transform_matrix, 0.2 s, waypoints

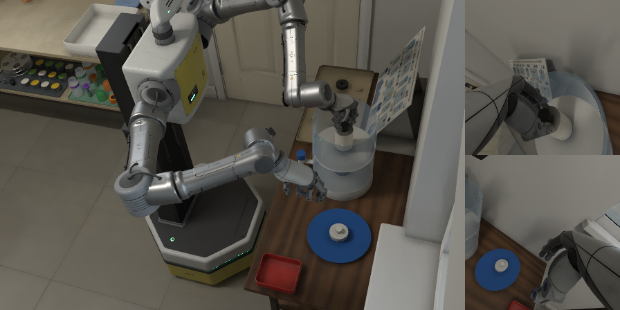R 607 -380 1100, 0 0 -100, 100 1 0, 67, tips 12 9 134, 26 92 136, 7 93 136, -11 43 71. L 659 -42 1036, 0 -1 -100, -54 -84 1, 23, tips 15 -28 134, 26 -67 136, 7 -68 135, -11 -46 60. Base. Camera 866 -1249 2382, -30 57 -76, 94 32 -13
right matrix: -0.006 1.000 0.002 0.607 1.000 0.006 -0.002 -0.380 -0.002 0.002 -1.000 1.100; gripper: 0.067; thumb: 0.012 0.009 0.134; index: 0.026 0.092 0.136; middle: 0.007 0.093 0.136; ring: -0.011 0.043 0.071
left matrix: 0.844 -0.536 -0.002 0.659 -0.536 -0.844 -0.006 -0.042 0.002 0.006 -1.000 1.036; gripper: 0.023; thumb: 0.015 -0.028 0.134; index: 0.026 -0.067 0.136; middle: 0.007 -0.068 0.135; ring: -0.011 -0.046 0.060
base: 0.000 0.000 0.000

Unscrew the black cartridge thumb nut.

right matrix: -0.007 1.000 0.002 0.607 1.000 0.007 -0.001 -0.380 -0.001 0.002 -1.000 1.099; gripper: 0.068; ring: -0.011 0.044 0.071
left matrix: 0.999 -0.051 -0.002 0.658 -0.050 -0.999 0.003 -0.043 -0.002 -0.003 -1.000 1.037; gripper: 0.008; thumb: 0.017 -0.051 0.127; index: 0.024 -0.055 0.132; middle: 0.006 -0.060 0.131; ring: -0.011 -0.045 0.061
